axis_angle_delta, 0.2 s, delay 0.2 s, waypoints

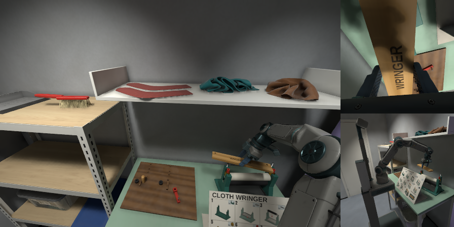R 580 -175 276, 8 37 -93, -97 22 1, 51. Base. Camera 15 160 808, 90 10 -42, 11 -99 0

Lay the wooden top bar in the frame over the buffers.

position: -1.3 -7.8 -0.9; rotation: -0.01 0.00 1.00 18.0; gripper: 4.1
base: 0.0 0.0 0.0
